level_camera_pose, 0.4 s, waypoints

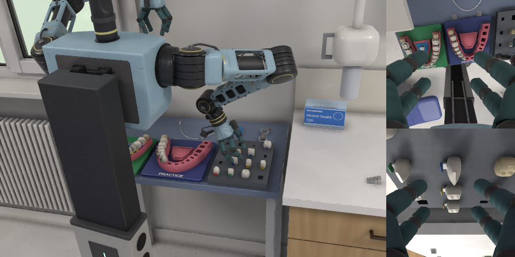R 93 831 1234, 42 90 -12, 28 0 96, 51, tips 18 -34 131, 19 34 131, -19 34 131, -19 -34 131. L -169 432 1471, 0 100 0, 92 0 -40, 50, tips 19 33 131, 19 -33 131, -19 -33 131, -19 33 131. Base. Camera 913, -4 50 86, 100 8 0
R523708559542590488528500596051t500500500i500500500m500500500r500500500 L458608618500600500592500460050t500500500i500500500m500500500r500500500 B500500500

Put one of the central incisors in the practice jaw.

R524708559542590488527500596051i500501500 Li500499500m500499500
